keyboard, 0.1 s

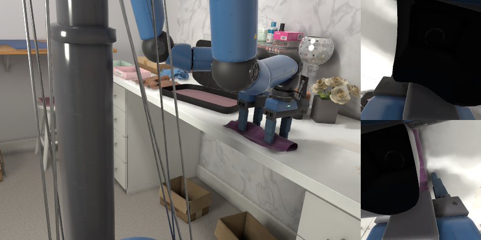R 318 357 928, 0 100 0, 85 1 52, 54. L 254 358 1025, -1 100 0, -85 -1 -52, 54. Base. Camera 1126, 2 32 95, 100 -6 0

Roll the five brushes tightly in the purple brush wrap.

R> f1
